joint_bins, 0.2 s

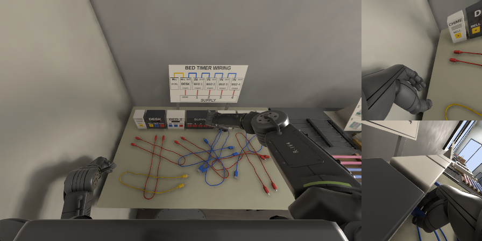R joints 73 19 -123 55 54 -68 147, 615 -266 45, 23 -1 -97, 17 -98 6, 16, tips 14 26 104, 18 54 105, 3 54 105, -11 52 102, -24 54 92. L joints -31 10 18 137 3 -74 37, 323 341 122, 9 -10 -99, -76 -64 0, 26, tips 12 -20 104, 18 -59 105, 3 -59 105, -10 -60 102, -23 -61 92. Torso joints 840. Base. Head 0 50. Camera 130 0 705, 64 0 -77, 0 -100 0

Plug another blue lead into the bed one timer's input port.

130 129 129 130 130 127 124 97 128 127 128 128 129 128 128 129 128 128 129 128 128 129 128 128 128 128 128 128 128 128 86 128 128 128 128 128 128 128 128 128 128 128 128 128 128 128 128 128 128 128 128 128
